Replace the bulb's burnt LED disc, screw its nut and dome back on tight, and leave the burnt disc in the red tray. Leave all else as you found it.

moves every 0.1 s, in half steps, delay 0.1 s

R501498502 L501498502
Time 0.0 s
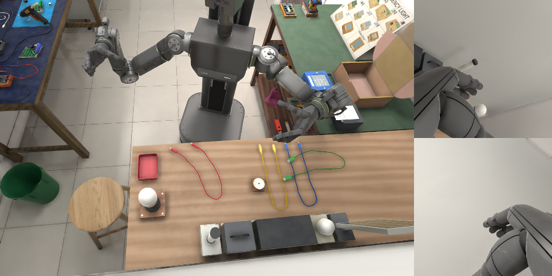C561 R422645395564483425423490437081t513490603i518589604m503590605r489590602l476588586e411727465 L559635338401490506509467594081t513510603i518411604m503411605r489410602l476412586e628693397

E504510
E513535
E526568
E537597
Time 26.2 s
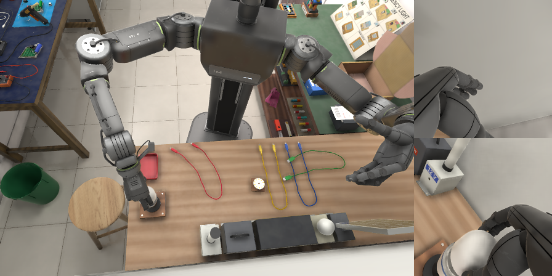C561 R463684297500600500538500407051t513508604i520571606m505572605r492535547l482536543e424626386 L571585292401490506509467594081t513510603i518411604m503411605r489410602l476412586e640643351

R607462519500510500500e533458470
R625484520500510500500e541464461
R623520521500510500500
R607554519500510500500
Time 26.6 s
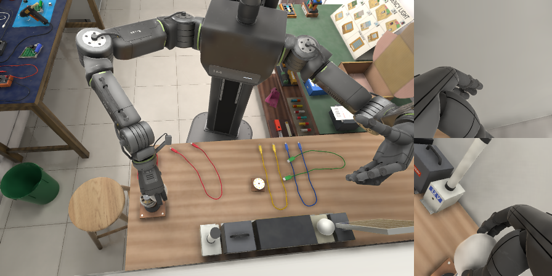C561 R477679299500600500533500406050t513509604i520570606m505572605r492535547l482536543e428621383 L571585293401490506509467594081t513510603i518411604m503411605r489410602l476412586e640643351

R575590516500510500500
R545616510499508498500
R523630506499508498500e522566467
R512634505499508498500e521570471
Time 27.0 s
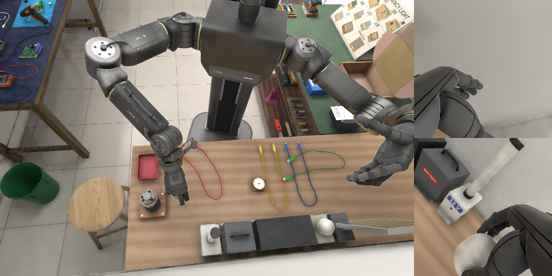C561 R491690302499600500528501404050t513509604i520570606m505572605r492535547l482536543e434624376 L571585292401490506509467594081t513510603i518411604m503411605r489410602l476412586e640643351

R507622504500508500500
R506606505500506500500
R504578505
R503554503
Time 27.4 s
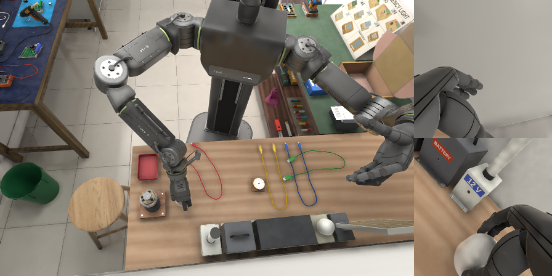C561 R493711302500600501524501403050t513509604i520570606m505572605r492535547l482536543e437635372 L571585292401490506509467594081t513510603i518411604m503411605r489410602l476412586e640643351

R501538504498502501500
R501528502
R499520502
hold
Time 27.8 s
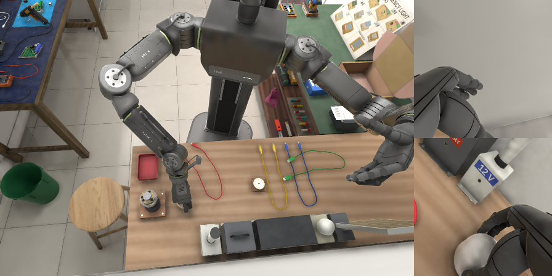C561 R493719302500600501523501403050t513509604i520570606m505572605r492535547l482536542e438641371 L571585292401490506509467594081t513510603i518411604m503411605r489410602l476412586e640643351

R499502502
hold
hold
R499502502500504500500t500506500i499498500m500496500
R499500502500506500500t500500501i500499500m500499500
